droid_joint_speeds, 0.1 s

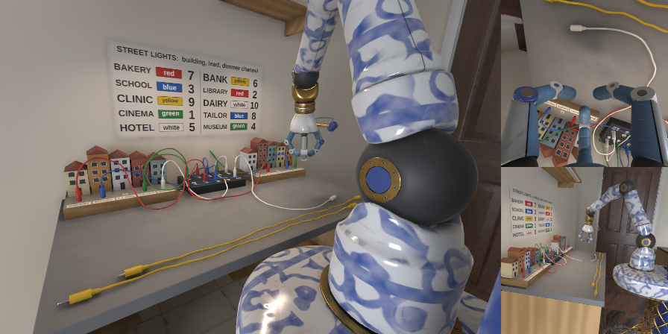R joints 11 20 -24 103 1 47 -106, 458 -273 131, 8 -21 -97, 30 94 -18, 29, tips 0 -22 132, 19 12 133, -19 11 133. Torso joints 492. Base. Camera -41 297 279, 79 -57 -25, -57 -82 4

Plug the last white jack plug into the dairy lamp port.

[0.54, 0.01, 0.19, 0.54, -0.11, -0.69, -1.32, 0.80, 0.000, 0.000, 0.000, 0.000, 0.000, 0.000, 0.000, 0.000, 0.000, 0.000, 0.000, 0.000, 0.00]
